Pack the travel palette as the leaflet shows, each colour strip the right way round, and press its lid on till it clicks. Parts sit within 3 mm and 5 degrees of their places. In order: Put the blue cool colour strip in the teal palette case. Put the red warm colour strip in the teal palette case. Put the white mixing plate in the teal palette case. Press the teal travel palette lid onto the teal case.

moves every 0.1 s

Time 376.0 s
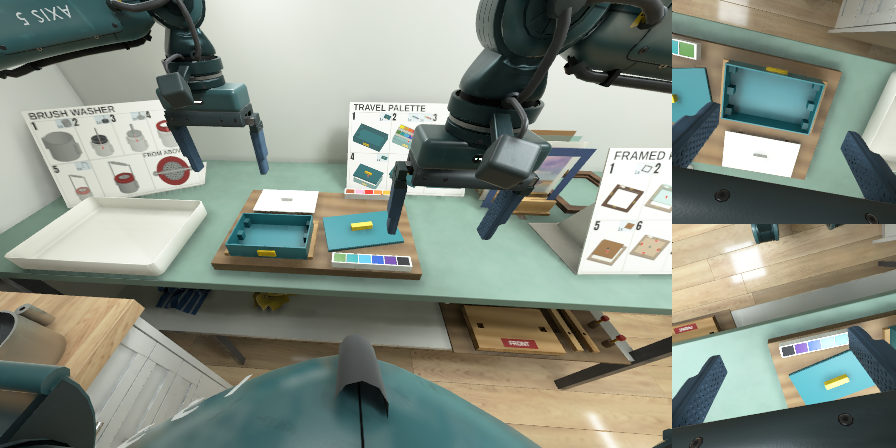C544 R533552299499600499400500509110e606508279 L455549336500600500400500509110e396507290

hold
B502502502
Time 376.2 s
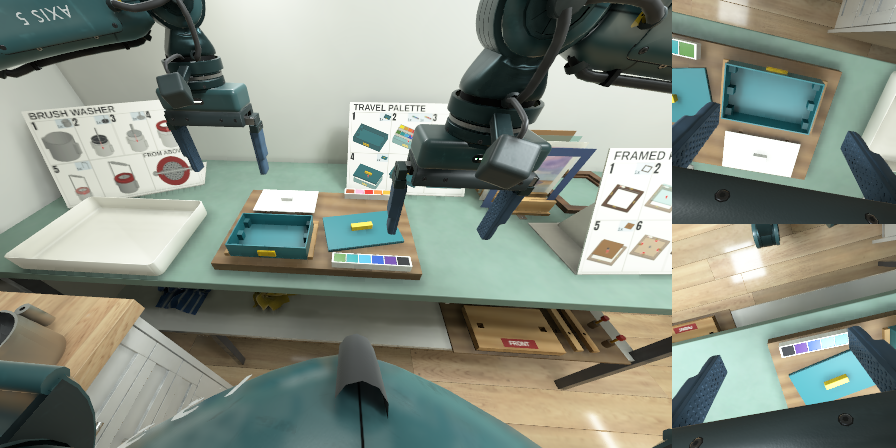C544 R533552299499600499400500509110e606508279 L455549336500600500400500509110e396507290

B509508509
B517516517
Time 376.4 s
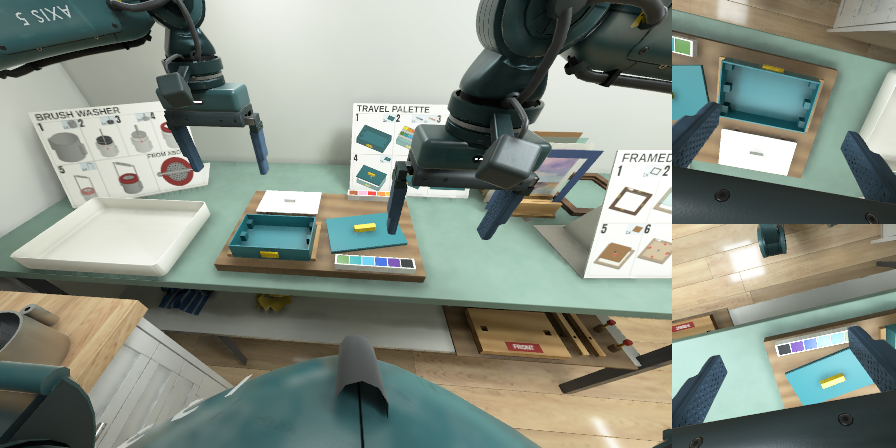C543 R533552299499600499400499509110e606508278 L454548336500600501400500509110e397507291

B524524524
B530529530
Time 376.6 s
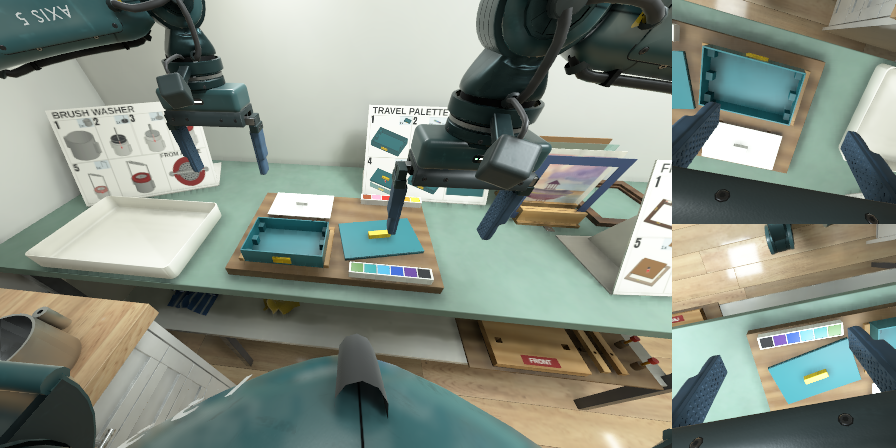C544 R533552299499600499400499509110e608508276 L454548336500600500400500509110e399507290

B533532534
B534533534
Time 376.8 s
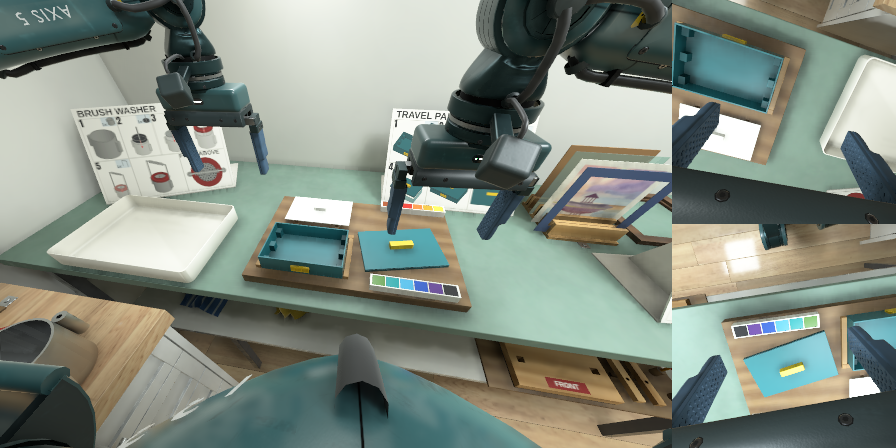C544 R533552299499600499400499509110e608508276 L454549336500600500400500509110e399507289

B532532532
B528528529
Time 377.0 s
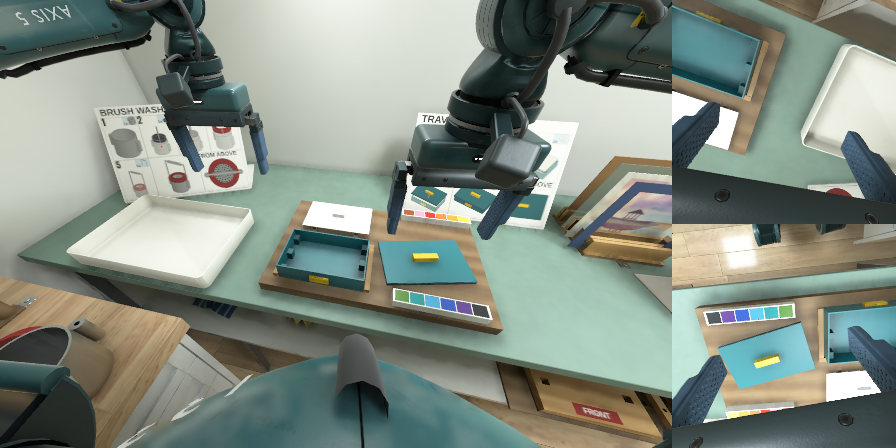C544 R533552299500600499400500509110e608508276 L455549336501600500400501509110e399507289

B522522523
B515514515
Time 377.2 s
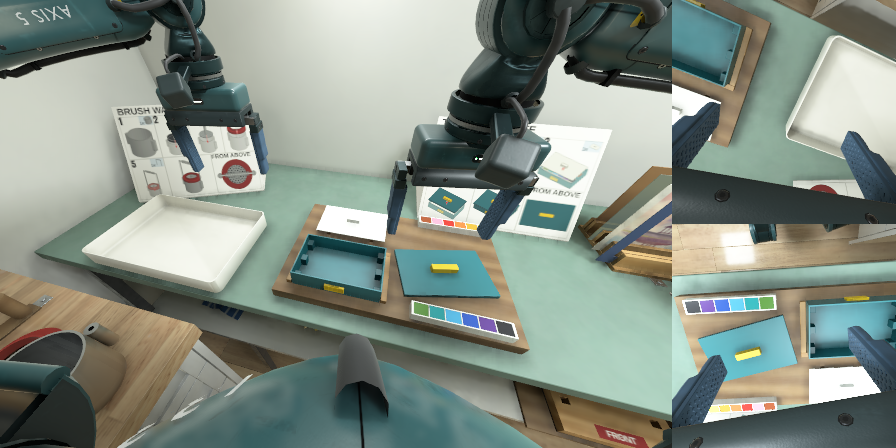C544 R533552299500600499400500509110e607508277 L455549336501600500400501509110e398507290

B506506506
hold
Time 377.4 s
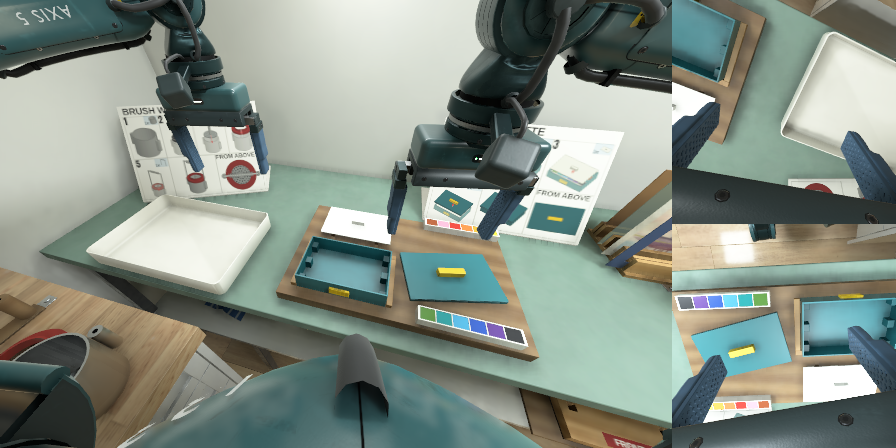C544 R533552299500600499400500509110e606508279 L455549336501600500400501509110e397507290

hold
hold
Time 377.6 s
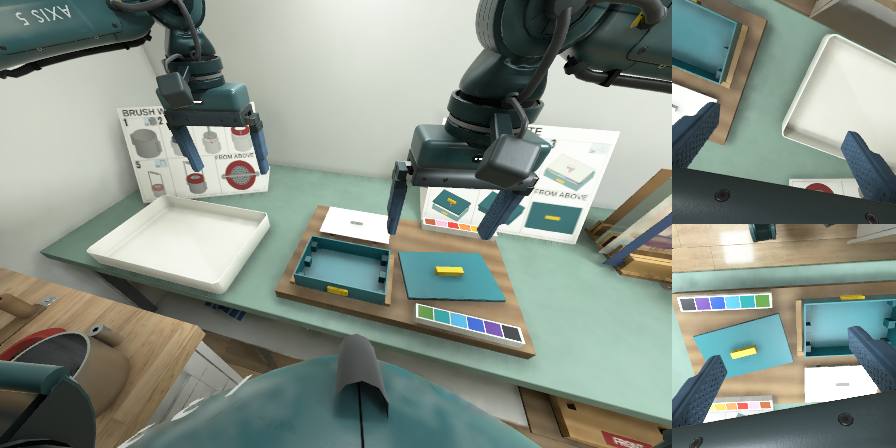C544 R533552299499600499400500509110e606508279 L455548336500600500400500509110e396507291

hold
hold
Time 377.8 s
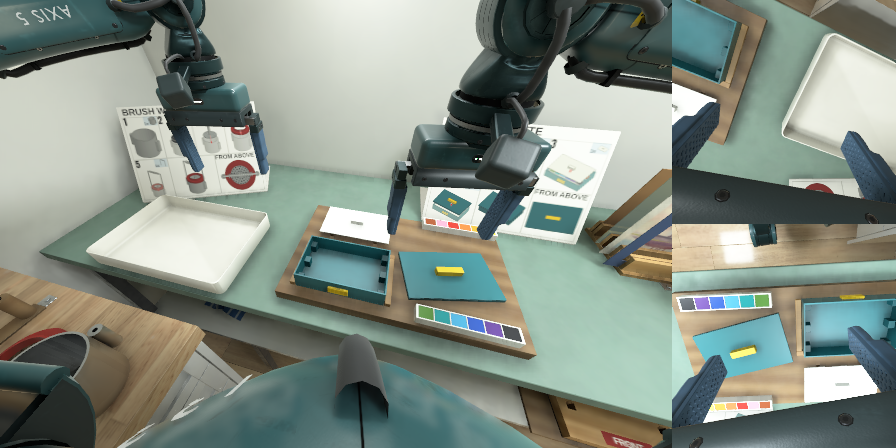C544 R533552299499600499400500509110e606508279 L455549336500600500400500509110e397507290

hold
R503503499500504500489
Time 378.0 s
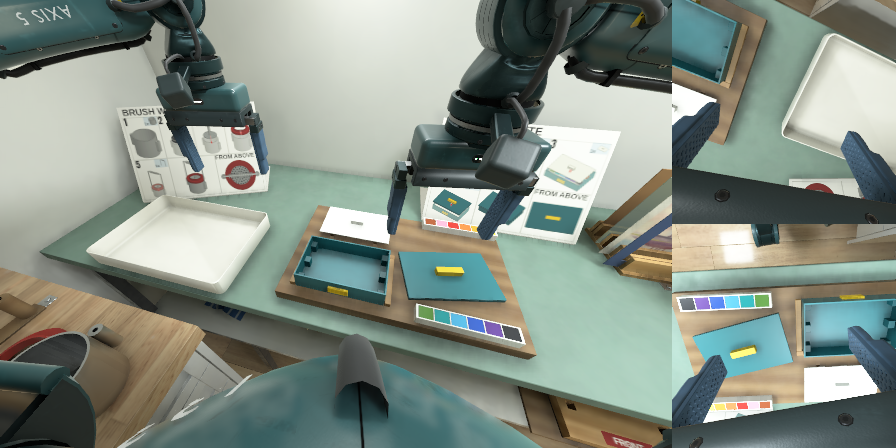C544 R533552299499600499400500509110e606508279 L455549336500600500400500509110e396507290

R506508499500510500477
R511515498500518500500
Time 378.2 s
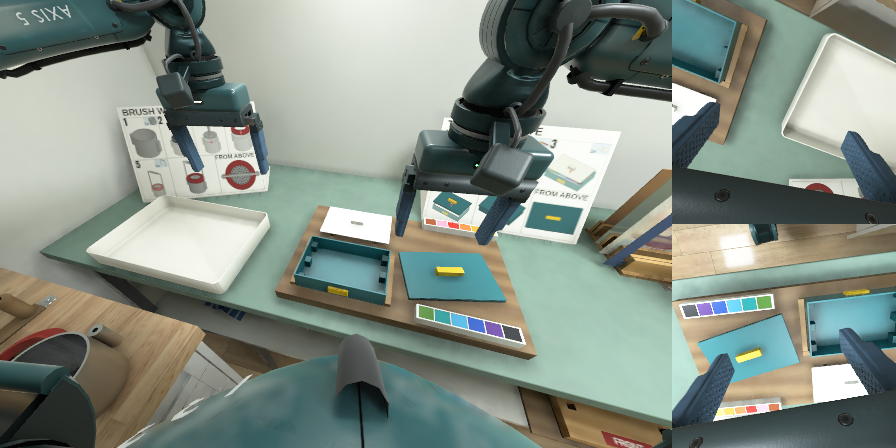C544 R535554298500600499402500519092e607509278 L455549336500600500400500509110e397507290

R516521496500526500478
R520526495500533500500
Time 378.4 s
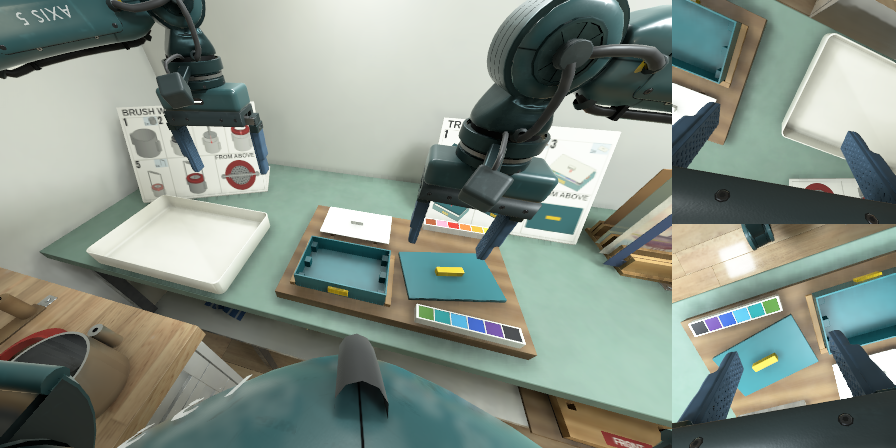C544 R538558298500600499406500534079e610511276 L455549336500600500400500509110e396507290

R522529494501537500483e521510482
R523531494501539500500e520510481
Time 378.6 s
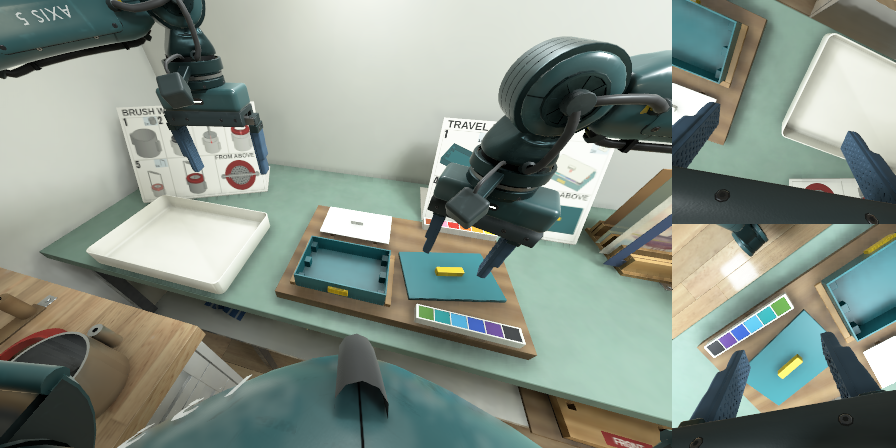C544 R544566296500600500423500564062e614513273 L455549336500600500400500509110e396507290

R523530494500539500484e519512481
R523531494500538500500e519514481
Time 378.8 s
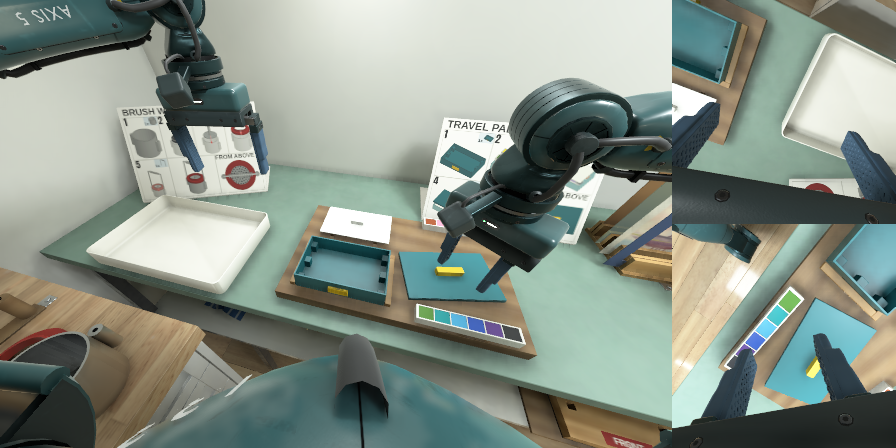C544 R549572295500600500444500583049e618515269 L455548336500600500400500509110e396507290

R523531494500538500491
R523530494500539500500
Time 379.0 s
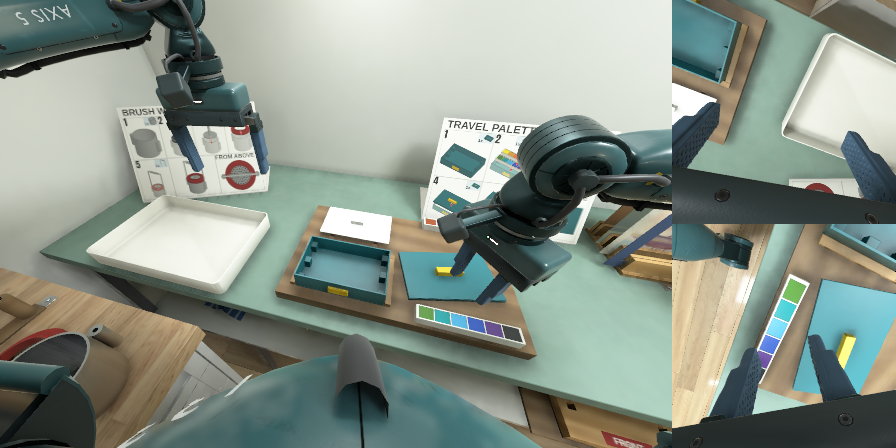C544 R554579294500600500470500595044e622519264 L455548336500600500400500509110e396507290

R522529494500538500500
R521527495500535500500
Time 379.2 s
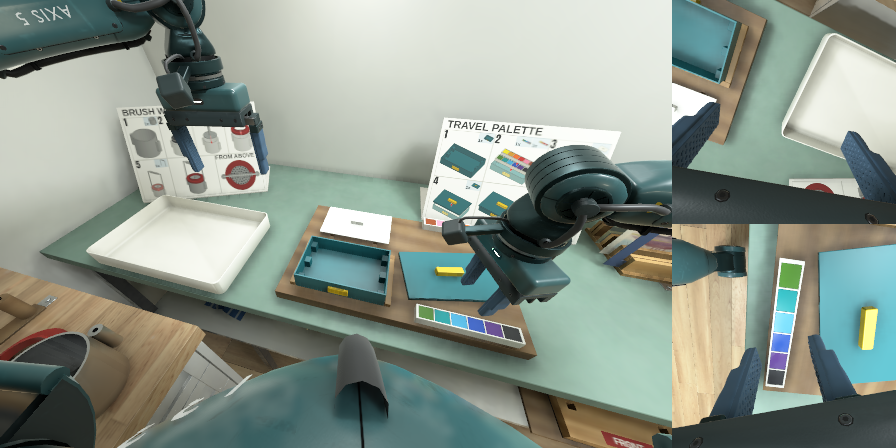C544 R558585292500600500497500600044e625523260 L455549336500600500400500509110e396507290

R518524495501530500500
R513517496500522500500
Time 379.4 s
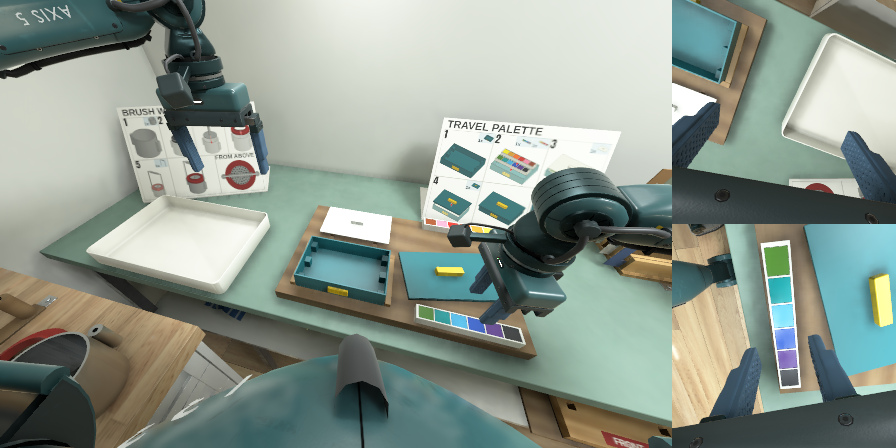C544 R562590291500600500518500598044e628526256 L455549336500600500400500509110e396507290

R508510498500514500500e504502492
R504505500
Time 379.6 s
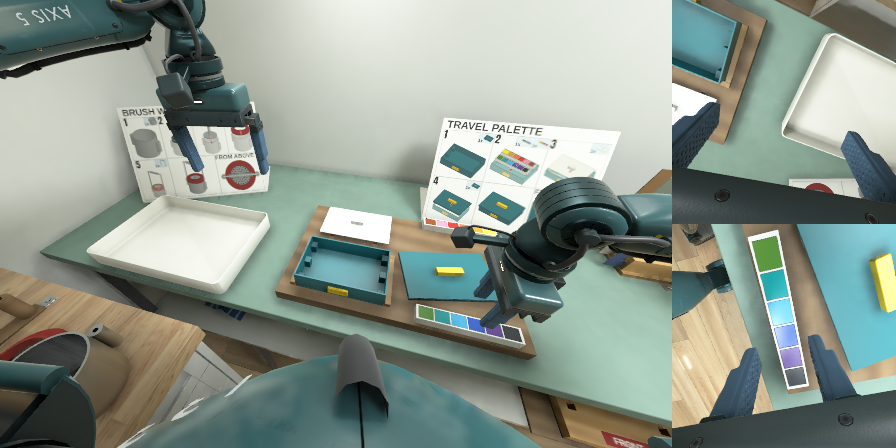C544 R563592291500600500527500596044e629527254 L455549336500600500400500509110e396507290

R501501500500502499500
R500500500
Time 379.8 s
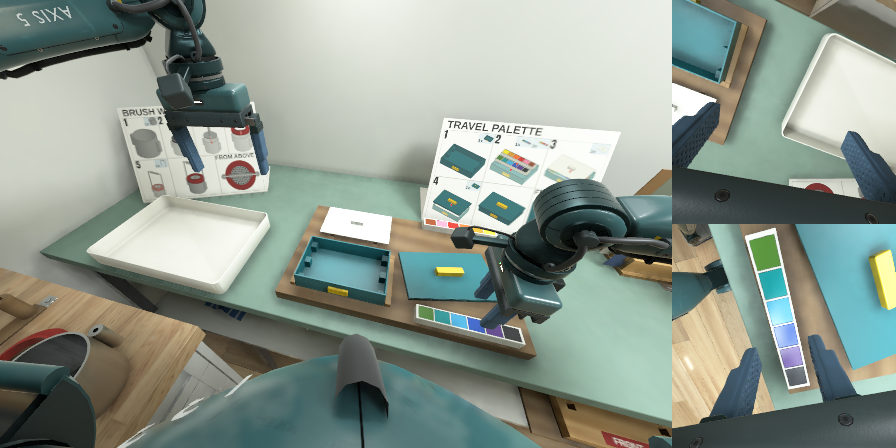C544 R563592291500600500527500596044e629527254 L455549336500600500400500509110e396507290

hold
R500501500
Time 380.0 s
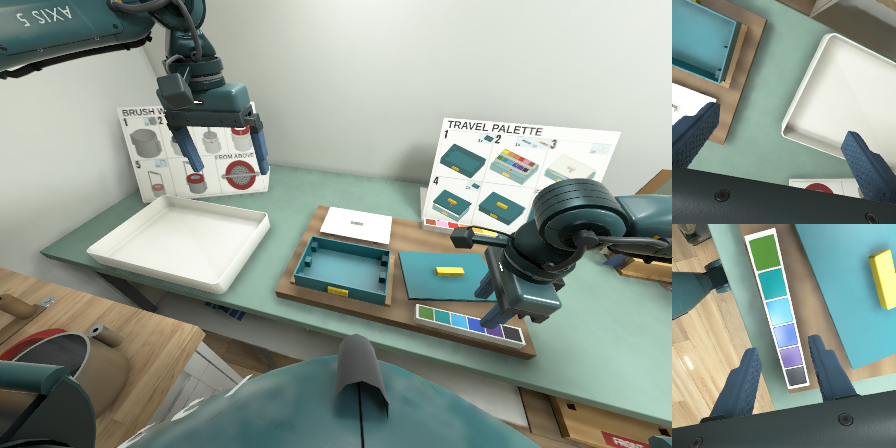C544 R563592291500600500527500596044e629527255 L455549336500600500400500509110e396507290

R499506500
R498512500
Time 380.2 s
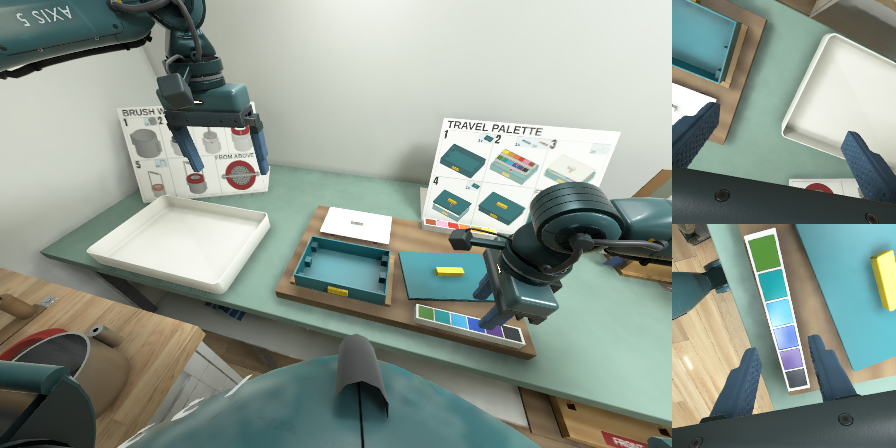C544 R563594291501600500527500596044e629527255 L455549336500600500400500509110e396507290

R497522501
R497529501501499501500
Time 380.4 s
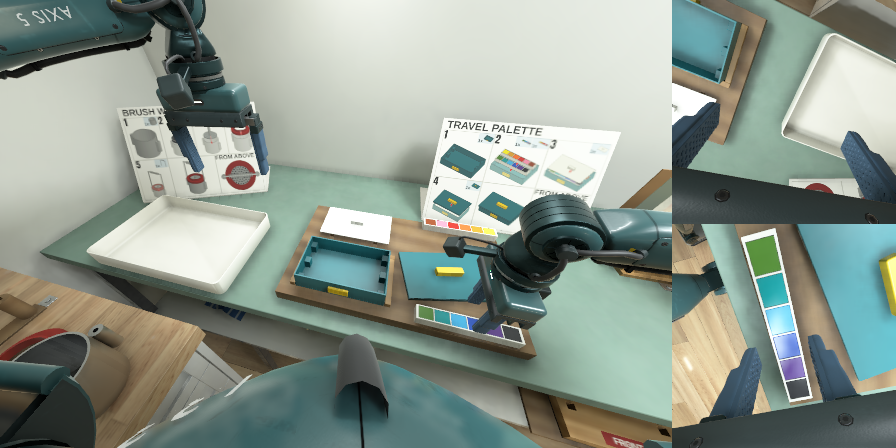C544 R563599291500600500527500596044e628529257 L455549336500600500400500509110e396507290

R499529500
R500524500500500500500
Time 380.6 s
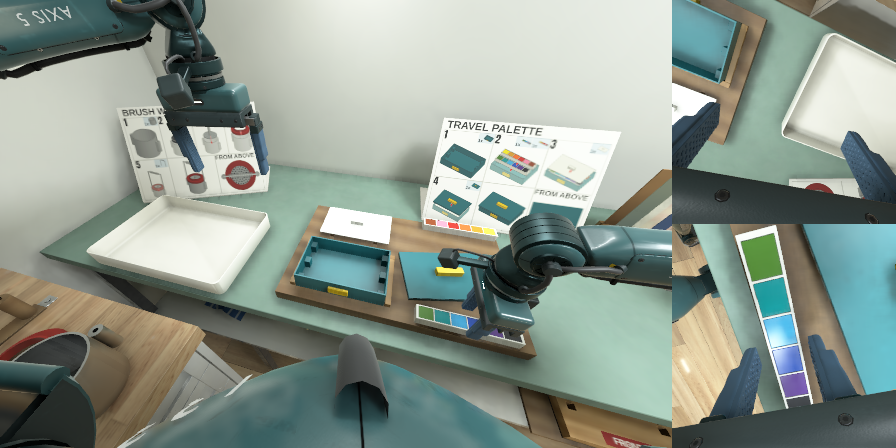C544 R562604291500600500526500596044e628531257 L455549336500600500400500509110e396507290

R500517500
R500510500
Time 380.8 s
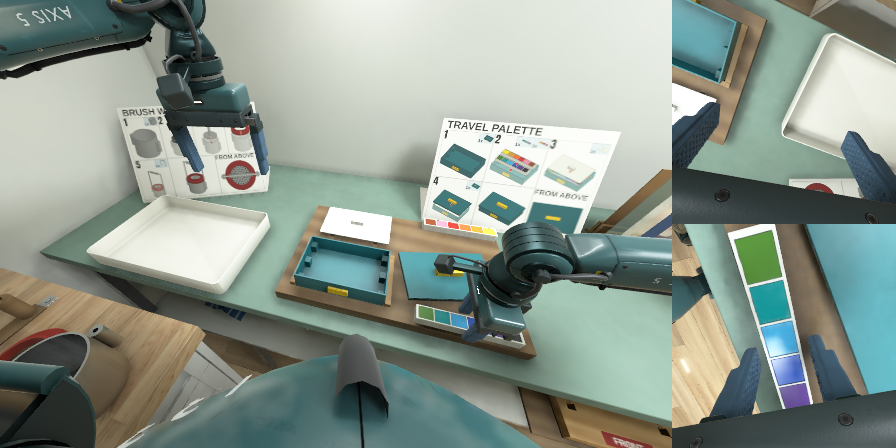C544 R562608291500600500527500596044e628533259 L455549336500600500400500509110e396507290

R500504500
R500501500
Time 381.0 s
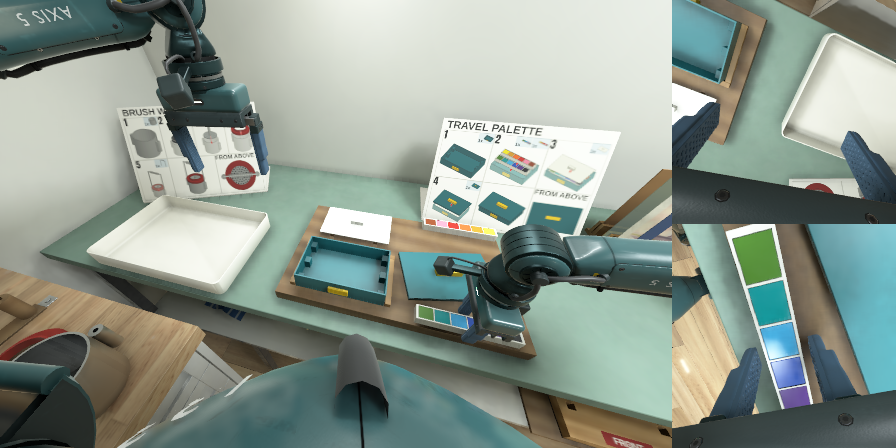C544 R562609292500600500527500596044e627533259 L455549336500600500400500509110e396507290

hold
R500500500500500500475
hold
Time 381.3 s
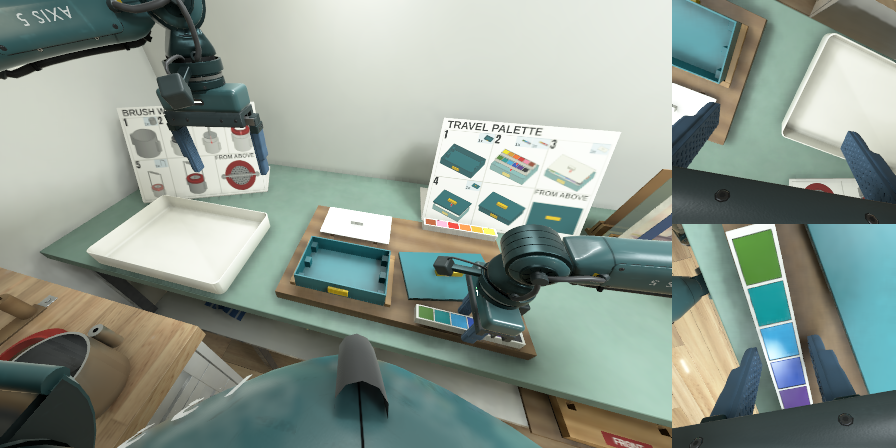C544 R562609291500600500527500596043e627533259 L455549336500600500400500509110e396507290

hold
hold
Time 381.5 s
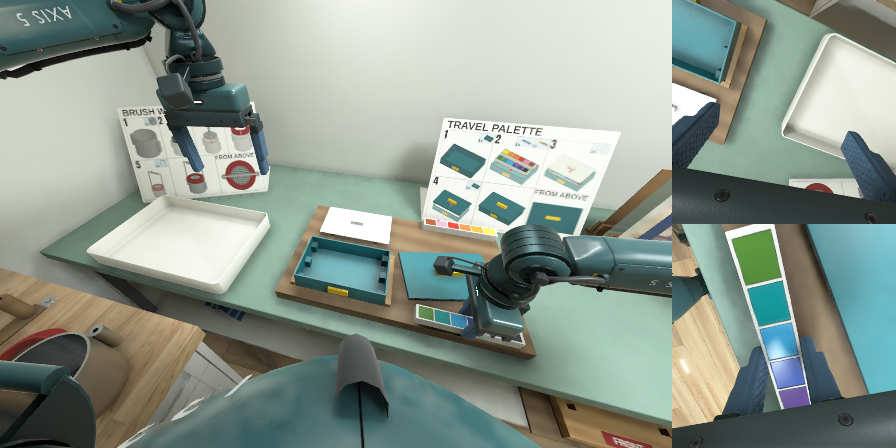C544 R562609292500600500527500596030e627533259 L455549336500600500400500509110e396507290

hold
hold
R500493500
